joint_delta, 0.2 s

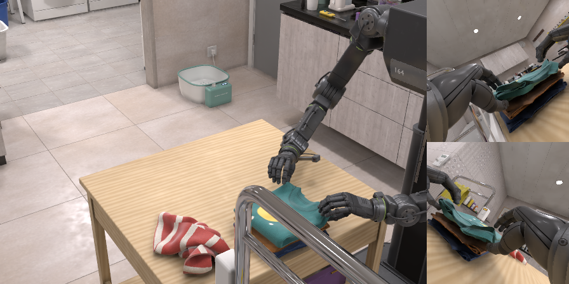R joints 6 26 -30 90 -12 14 44, 538 -85 889, 63 54 -56, 52 24 82, 36, tips 13 14 105, 18 62 105, 3 62 105, -10 63 103, -23 64 92. L joints 6 27 -34 91 16 12 17, 536 83 890, 66 -51 -55, -52 22 -83, 33, tips 12 -17 104, 18 -62 105, 3 -62 105, -11 -63 102, -23 -64 92. Torso joints 792. Base. Camera 1429 870 1776, -49 -72 -50, -83 56 -1

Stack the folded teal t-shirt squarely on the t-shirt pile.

R468517518527503510496503t499498500i500502500m500501500r500500500l500501500 L472523512526504508502503t501502500i500499500m500500500r500500500l500499500 B500500500
